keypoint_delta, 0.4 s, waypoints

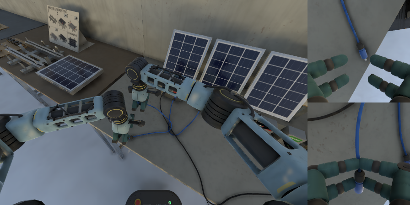R -58 495 379, 0 100 0, -21 0 -98, 0, tips 19 -4 106, 19 5 106, -19 13 108, -19 -12 107. L -124 521 251, -1 100 6, -17 6 -98, 31, tips 19 23 109, 19 -23 109, -19 -23 109, -19 23 109. Base. Head 0 51. Camera 1460, 0 78 63, 100 0 0

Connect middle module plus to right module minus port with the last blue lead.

R502493508501500506499501498t500515485i500479474m500476473r500523474 L536520495504498490503504481t500500500i500500500m500500500r500501500 B500500500
